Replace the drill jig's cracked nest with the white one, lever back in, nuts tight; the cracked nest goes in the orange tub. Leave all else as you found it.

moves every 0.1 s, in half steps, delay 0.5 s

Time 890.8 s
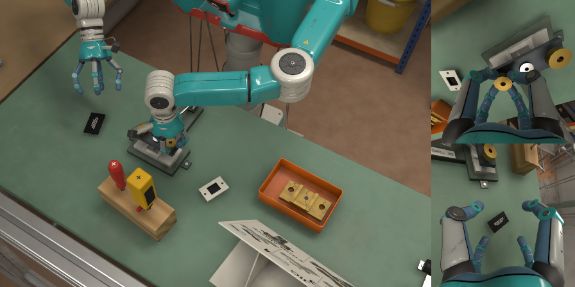C557 R421754461509572432402496483084t500451623i549500623m500549623r451500623e381725560 L469763422500600500411500546023t500519622i518500622m500482622r482500622e540705430

L500496502502616500500
L500496502502616500500
L500496502500618500500t500488494i482500491m501518491r518500491
L500496502500618500500t500494497i490500496m500509496r510500496
L500496502500618500500t500499500i499500500m500501500r501500500
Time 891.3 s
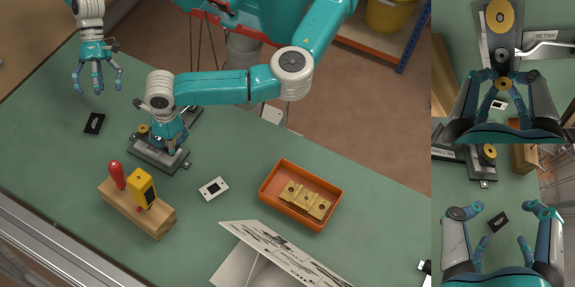C557 R421754461509572432402496483084t500451623i549500623m500549623r451500623e381725560 L469763422500600500501500600023t500519622i518500622m500482622r482500622e540703430

L500498502500590498500t500501500i501500500m500499500r499500500
L500498502500544498500t500502500i502500500m500497500r498500500
Lt500503499i503500499m500497499r497500499
Lt500503500i503500500m500497500r497500500
Lt500502500i503500500m500497500r497500500
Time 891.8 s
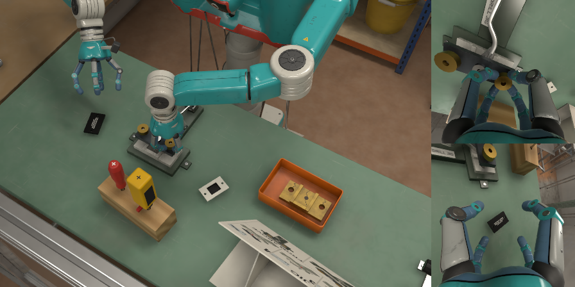C557 R421754461509572432402496483084t500451623i549500623m500549623r451500623e381725560 L469763422500600500590500544025t500520623i519500623m500481622r481500623e540702430

Lt500502500i503500500m500497500r497500500
L502496502500474500500i503500501m500497501r497500501
L502496502500428502500t500502501m500497501
L500496502500396502500
L500496502498384500500i501500500r499500500e500510502
L502496502498384500500m500499500
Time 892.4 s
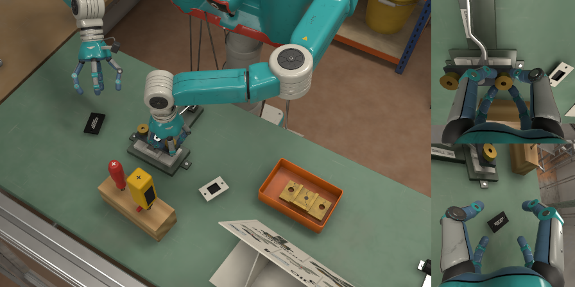C557 R421754461509572432402496483084t500451623i549500623m500549623r451500623e381726560 L469763422500600500597500525033t500524622i523500622m500477622r477500623e540702430

L502498502500386500500i501500500
L502498500500384500500
L500496502498384500500
L500496502498386500500
L500496502498384502500
